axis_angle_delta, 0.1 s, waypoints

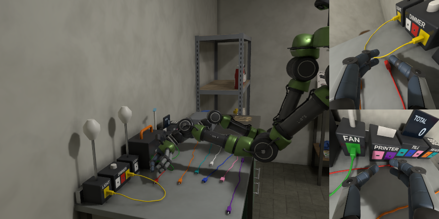R 701 -247 57, 75 -47 -47, -33 -87 36, 23, tips 0 -21 145, 12 20 147, -12 20 147. L 758 186 57, 27 84 -47, 81 -46 -36, 21, tips 0 20 145, 12 -19 147, -12 -19 147. Base. Camera 543 1237 526, 16 -97 -20, -99 -15 -4

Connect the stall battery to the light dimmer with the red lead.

right position: 0.0 0.0 -0.1; rotation: -0.96 0.11 0.25 0.8; gripper: 2.2; thumb: 0.0 0.0 0.0; index: 0.0 0.0 0.0; middle: 0.0 0.0 0.0
left position: 0.2 0.2 -3.2; rotation: 0.08 -0.35 -0.93 0.3; gripper: 2.0; thumb: 0.0 0.0 0.0; index: 0.0 0.1 0.0; middle: 0.0 0.0 0.0
base: 0.0 0.0 0.0
